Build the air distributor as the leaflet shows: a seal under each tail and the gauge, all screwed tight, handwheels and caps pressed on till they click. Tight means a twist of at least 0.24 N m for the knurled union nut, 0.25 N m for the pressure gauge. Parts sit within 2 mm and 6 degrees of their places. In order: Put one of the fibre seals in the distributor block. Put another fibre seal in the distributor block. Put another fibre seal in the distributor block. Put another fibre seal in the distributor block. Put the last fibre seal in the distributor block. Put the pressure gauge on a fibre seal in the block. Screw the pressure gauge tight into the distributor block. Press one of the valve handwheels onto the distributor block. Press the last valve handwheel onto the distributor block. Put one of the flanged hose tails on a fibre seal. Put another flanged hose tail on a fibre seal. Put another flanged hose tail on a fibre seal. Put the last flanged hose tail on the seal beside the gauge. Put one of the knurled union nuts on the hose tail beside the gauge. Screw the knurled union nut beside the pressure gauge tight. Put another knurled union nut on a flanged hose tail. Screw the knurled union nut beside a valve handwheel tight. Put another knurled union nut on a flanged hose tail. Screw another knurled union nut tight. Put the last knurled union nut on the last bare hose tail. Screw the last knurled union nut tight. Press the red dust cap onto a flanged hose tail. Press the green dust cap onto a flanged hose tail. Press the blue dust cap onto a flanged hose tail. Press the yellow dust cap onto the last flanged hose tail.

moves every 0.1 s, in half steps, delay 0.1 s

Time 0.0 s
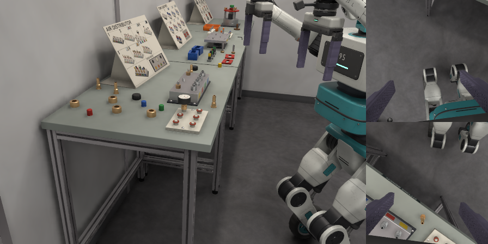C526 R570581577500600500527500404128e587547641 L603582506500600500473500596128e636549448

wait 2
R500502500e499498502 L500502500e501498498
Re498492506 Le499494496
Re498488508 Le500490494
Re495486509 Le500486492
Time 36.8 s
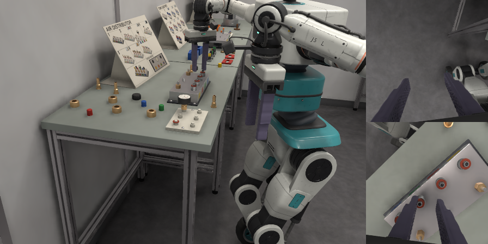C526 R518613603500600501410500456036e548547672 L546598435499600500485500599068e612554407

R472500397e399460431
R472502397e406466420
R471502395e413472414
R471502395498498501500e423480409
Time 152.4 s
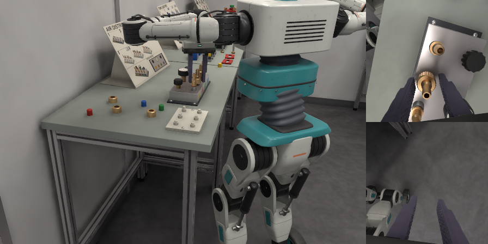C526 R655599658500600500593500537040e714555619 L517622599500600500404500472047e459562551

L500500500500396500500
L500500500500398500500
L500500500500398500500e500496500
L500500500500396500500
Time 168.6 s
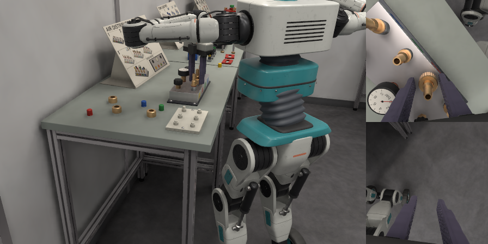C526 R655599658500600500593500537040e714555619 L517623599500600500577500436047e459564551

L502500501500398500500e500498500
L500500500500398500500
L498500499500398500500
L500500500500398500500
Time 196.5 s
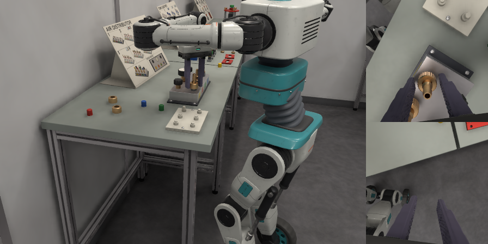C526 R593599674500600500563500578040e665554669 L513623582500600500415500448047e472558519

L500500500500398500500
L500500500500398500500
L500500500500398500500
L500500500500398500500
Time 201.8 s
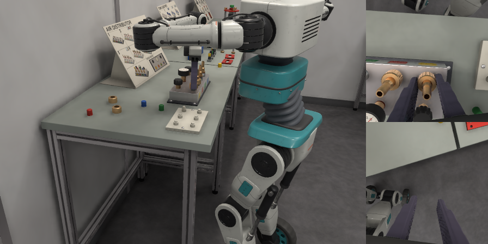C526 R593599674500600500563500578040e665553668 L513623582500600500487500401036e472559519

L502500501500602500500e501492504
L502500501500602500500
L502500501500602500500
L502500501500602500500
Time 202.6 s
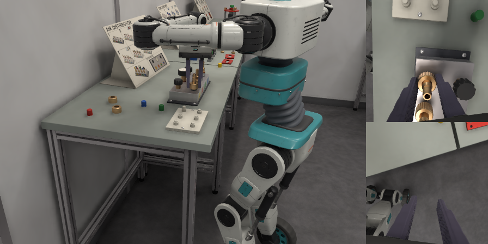C526 R593598674500600500563500578040e665554669 L513623582500600500400500509035e472557519

hold
hold
L500500500500500500515
L500500500500500500512
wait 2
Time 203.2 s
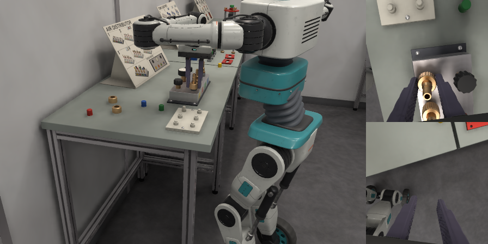C526 R593599674500600500563500578040e665554669 L513623582500600500402500521036e472557519

hold
L500500500
L500500500500496500500
L500500500500466500500
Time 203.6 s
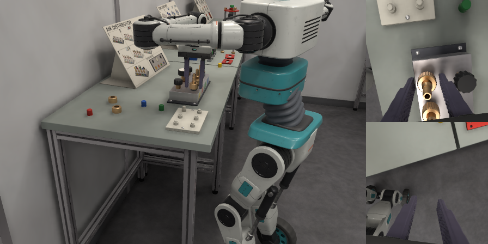C526 R593599674500600500563500578040e665554669 L513623582500600500402500521048e472557519

L500500500500424500500
L500500500500402500500
L500500500500400500500
L500500500500400500500
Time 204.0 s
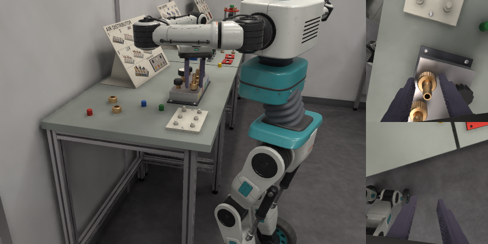C526 R593599674500600500563500578040e665554669 L513623582500600500406500465048e472558519

L500500500500398500500e500500500
L500500500500398500500
L500500500500398500500
L500500500500398500500e500500500
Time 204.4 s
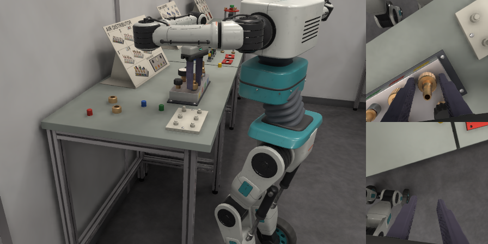C526 R593599674500600500563500578040e665554669 L513623582500600500449500414048e472558519

L500500500500398500500
L500500500500398500500
L500500500500398500500
L500500500498398499500e498498499
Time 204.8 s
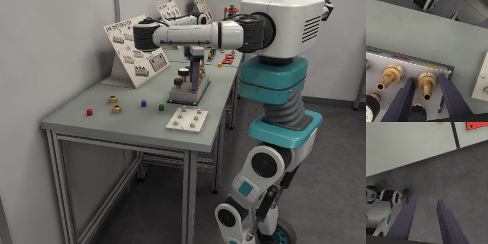C526 R593599674500600500563500578040e665554669 L513623582500600501524501403048e472559519

L500500500498398499500
L500500500500398500500
L500500500500398500500
L500500500500398500500
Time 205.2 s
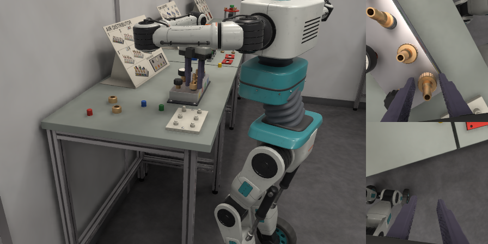C526 R593599674500600500563500578040e665554669 L513623582500600500585500448048e472559519

L500500500500398500500e500500500
L502500501500400500500
L500500500500400500500
L500500500500398500500
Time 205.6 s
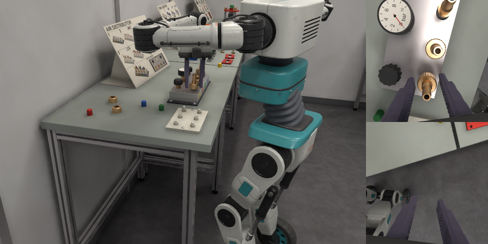C526 R593599674500600500563500578040e665554669 L513623582500600500595500531048e473560519

L500500500500398500500e500500500
L500500500500398500500
L500500500500398500500
L500500500500398500500
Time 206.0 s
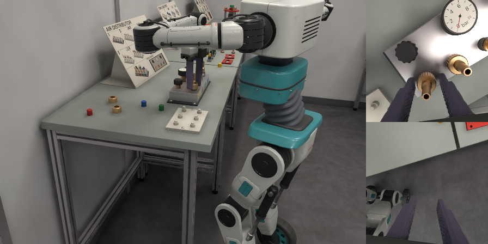C526 R593599674500600500563500578040e665554669 L513623582500600500554500584048e473561519

L500500500500398500500e500502500
L500500500500398500500
L500500500500402500500
L500502500500434500500
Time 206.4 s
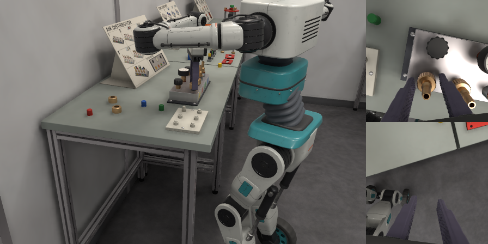C526 R593599674500600500563500578040e665554669 L513623582500600500479500598048e473561520

L500500500502474501500
hold
L500500500500500500475
hold
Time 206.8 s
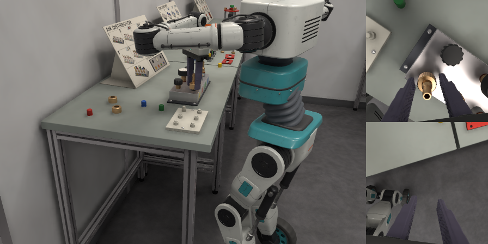C526 R593599674500600500563500578040e665554669 L513623582500600500451500587048e473562519

hold
hold
hold
hold
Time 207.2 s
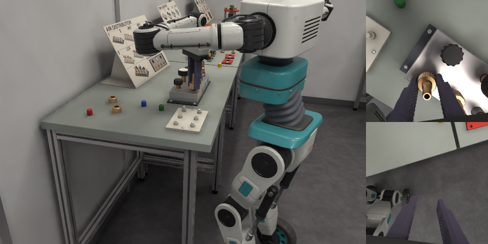C526 R593599674500600500563500578040e665554669 L513623582500600500451500587035e473562519

L499500502500504500500
L499500502500536500500e498492499
L499500502500580500500
L499500502500602500500
L499500502500608500500
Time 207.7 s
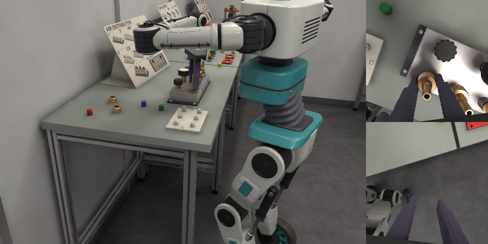C526 R593599673500600500563500578040e665554669 L513623582500600500479500598035e473561519

L499500502500608500500
L499500502500608500500e500494500
L499500502500608500500
L499500502500608500500
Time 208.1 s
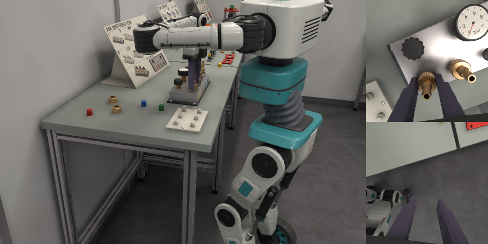C526 R593598674500600500563500578040e665554669 L513623582500600500564500576035e473560519

L499500502500608500500
L499500502500610500500
L501500502500610500500e498490499
L501500502500608500500
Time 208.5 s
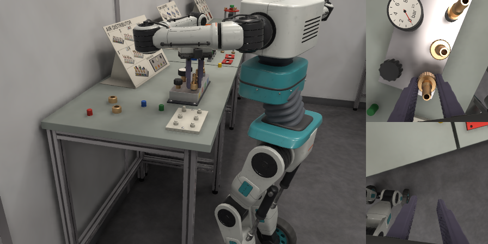C526 R593599674500600500563500578040e665554669 L513623582500600500599500515035e473560519

L501500502500608500500
L501500502500608500500
L501500502500608500500
L501500502500608500500
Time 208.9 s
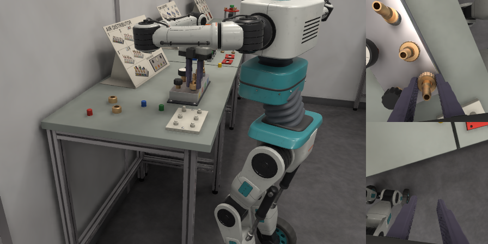C526 R593599674500600500563500578040e665554669 L513623582500600500579500438035e472559519

L501500502500610500500
L501500502500610500500e499490502
L501500502500608500500
L501500502500608500500
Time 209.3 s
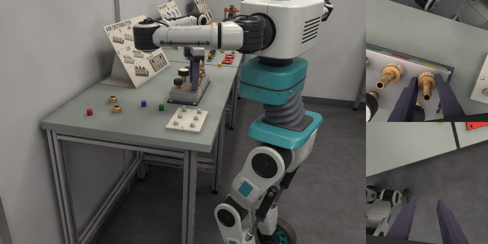C526 R593599674500600500563500578040e665554669 L513623582500600500508500400035e472558519

L501500502501608498500
L501500502501606498500
L502500501500586500500
L502500501500562500500
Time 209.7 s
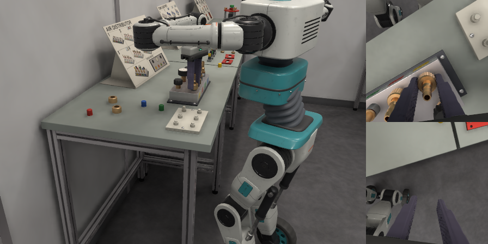C526 R593599674500600500563500578040e665554669 L513623582500600500434500425035e472558519

L502498501500548500500
L501498502500546500500
L501498502500546500500e501492504
L501498502500546500500
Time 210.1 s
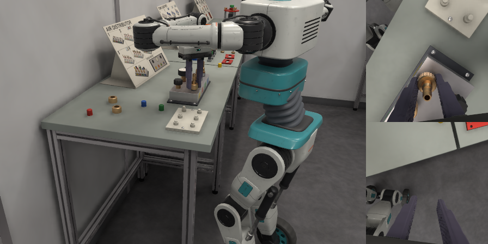C526 R593599674500600500563500578040e665554669 L513623582500600500410500457035e472558519

L502500501501546498500
L500500500500544500500
L500500500500530500500
hold
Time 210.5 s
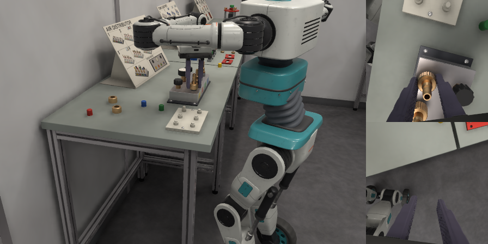C526 R593599674500600500563500578040e665555669 L513623583500600500401500488036e472558519

L501500498498504499500
hold
hold
L501500498500500500500
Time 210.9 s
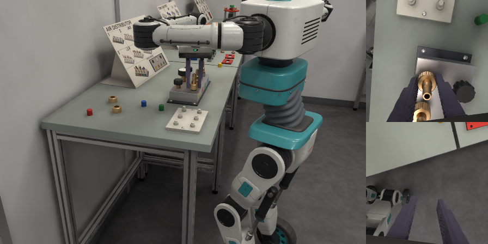C526 R593599674500600500563500578040e665555669 L513623583500600500400500494035e472558519

hold
L501500498500506500500
L501500498500520500500
L500500500500532500500
L500500500500536500500
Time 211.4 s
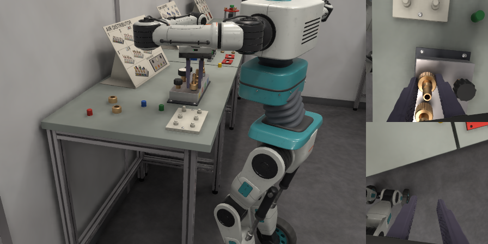C526 R593599674500600500563500578040e664555669 L513623582500600500400500504035e472558519

L501500502500536500500
L500500500500538500500
L500500500500534500500
L500500500500494500500
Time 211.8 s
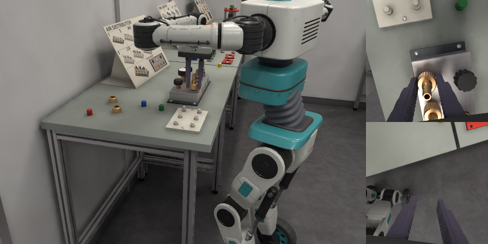C526 R593599674500600500563500578040e665555669 L513623582500600500404500529036e472558519

hold
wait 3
L500500500500498500514
L500500500500498500512
hold
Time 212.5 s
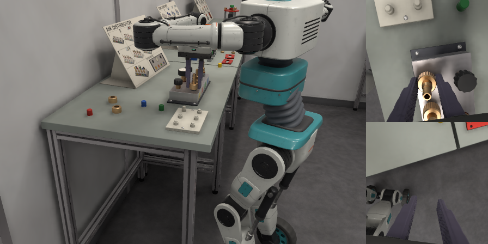C526 R593599674500600500563500578040e665555669 L513623582500600500403500524035e472558519

hold
hold
hold
L500496500
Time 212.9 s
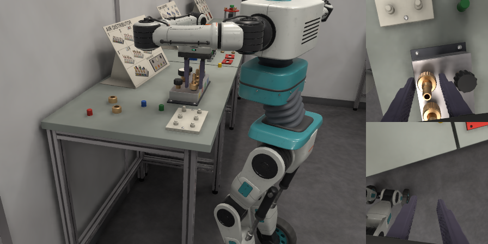C526 R593599674500600500563500578040e665555669 L513623582500600500403500524047e472558519

L500480500
L500458500500498500507
L496432499500482500500
L489418495500464500500
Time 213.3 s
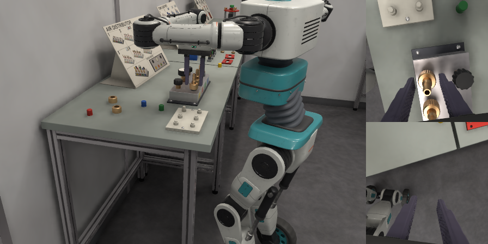C526 R593599674500600500563500578040e665555669 L513619582500600500403500523047e472556519

L466418487500448500500
L446430477500440500500e498458454
L439458473498436499500
L439486473498436499500
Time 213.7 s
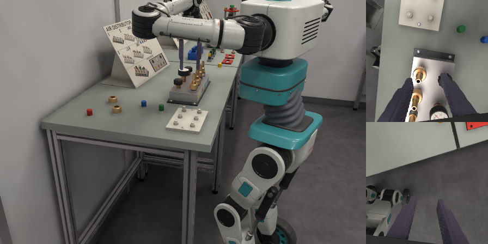C526 R593599674500600500563500578040e665555669 L506602580500600501401500487054e472547513

L439504473500436500500
L435514472499436502500
L426526467499438502500
L417534463500438500500
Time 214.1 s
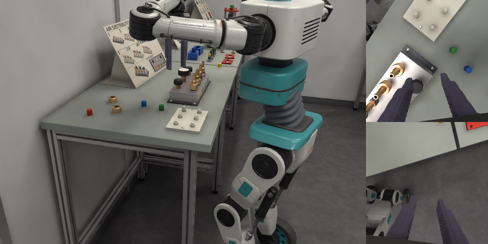C526 R593599674500600500563500578040e664555669 L493601573500600500419501441054e472547502

L411538461500440500500e507514444
L407540460499444502500e509508453
L409542461499444502500
L409542461499444502500
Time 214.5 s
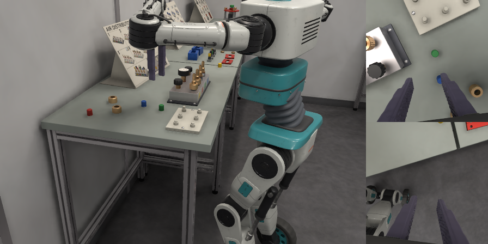C526 R593599674500600500563500578040e665555669 L474609564501600500454501411054e474551490

L410542459499444502500
L410540459499444502500
L411540461500444500500
L414538464499448502500
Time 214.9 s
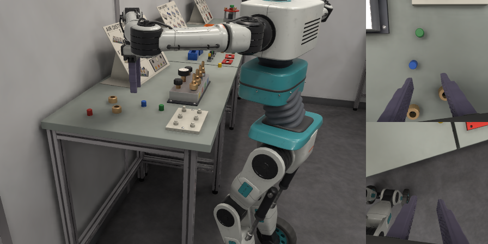C526 R593599674500600500563500578040e664555669 L454618555501600500496500400054e475555483

L433530471499458502500
L455520482499472502500
L477508492
L494502498499498502500
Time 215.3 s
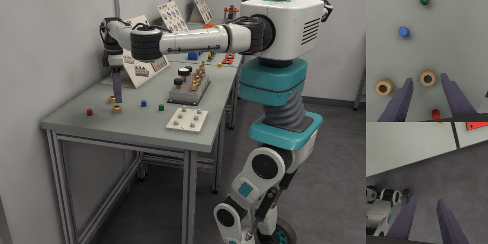C526 R593599674500600500563500578040e664555669 L439625548501600500528500404054e476557483

hold
hold
L502514501502500501500
L502528501
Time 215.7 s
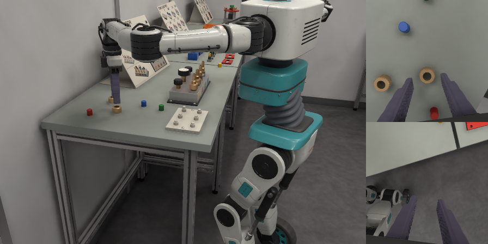C526 R593599674500600500563500578040e664555669 L438625548500600500529500404054e476557483

L500536500e499504502
L500536500
L500532500
L501528498
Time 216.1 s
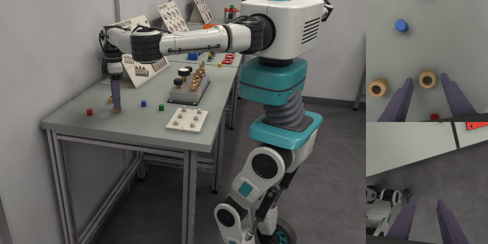C526 R593599674500600500563500578040e664554669 L438632548500600501529501404054e476559483

L500516500
hold
hold
L500498500500500500468
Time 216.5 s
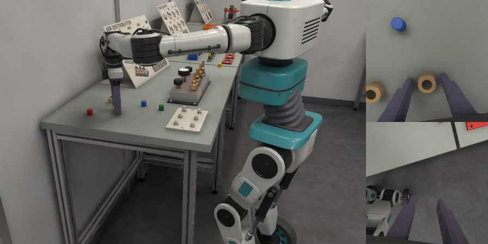C526 R593599674500600500563500578040e665554669 L439636548500600501529500404054e476560483

hold
hold
hold
hold
hold
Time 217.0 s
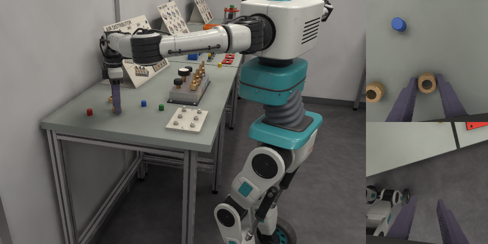C526 R593599674500600500563500578040e665554669 L439636548500600501529500404035e476560483

hold
hold
L505482504499496502500
L513462512498492501500
L537452531498490499500
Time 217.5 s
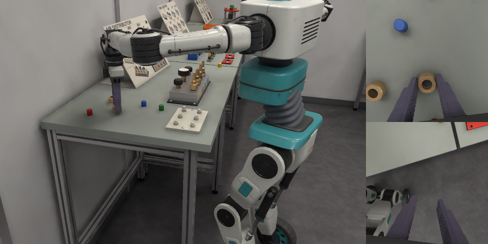C526 R593599674500600500563500578040e665554669 L440632549499600500532500405035e476559483

L560450547501486498500
L565458551500470500500
L563466550500452500500
L570470554501446498500e490484537
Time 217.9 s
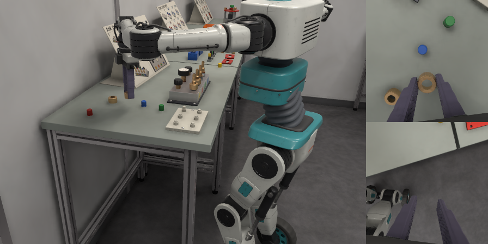C526 R593599674500600500563500578040e665554669 L451624558499600500548500412035e475557486

L577470560501446498500
L580468563500450500500
L580470563500456500500
L580470563501458498500
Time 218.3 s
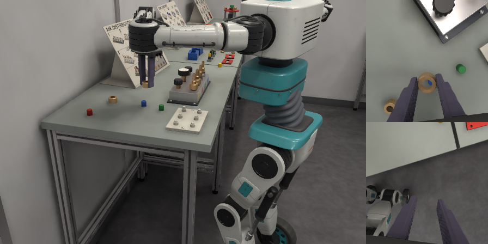C526 R593599674500600500563500578040e664554669 L468617572499600500578501437035e472554495

L582470564501458498500e498480568
L583470562501460498500
L580470563500460500500
L580470563500458500500
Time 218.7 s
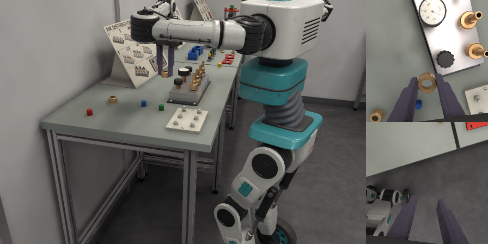C526 R593599674500600500563500578040e664554669 L486611586500600499593500464035e472551511

L580470563501458498500
L578470563501452498500
L577472560502446501500e529472578
L572476555502446501500e531470569
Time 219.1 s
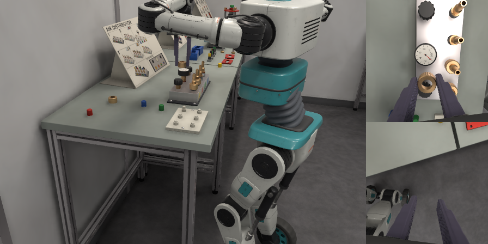C526 R593599674500600500563500578040e664554669 L503604600500600499600500498035e475547529

L567480551502452499500
L563486550501470498500
L558490547500486500500
L538502529
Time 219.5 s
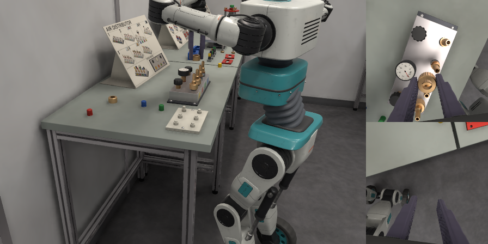C526 R593599674500600500563500578040e664555669 L517600612500600499596500527035e482542545

L515512512502498499500
L501512502502498499500
hold
hold
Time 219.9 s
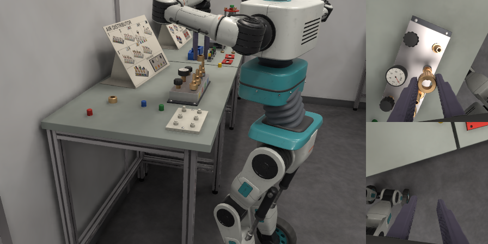C526 R593599674500600500563500578040e664555669 L520602615500600500596500529035e485542549

hold
L502512499
L503526497
L502530499
L500528500
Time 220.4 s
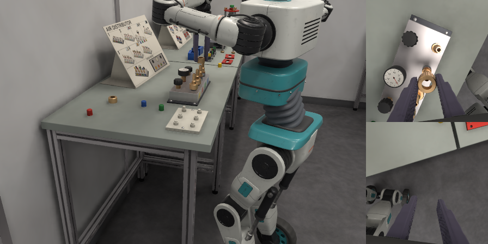C526 R593599674500600500563500578040e664555669 L521605615500600500596500529035e485544549

L500532500
L500536500
L500530500
L501524498
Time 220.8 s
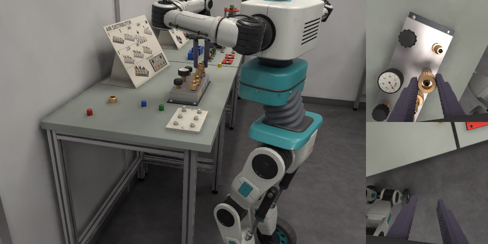C526 R593599674500600500563500578040e664555669 L521612615500600500596500529035e484548549

L500520500e500502500
L500520500
L500520500
L500520500
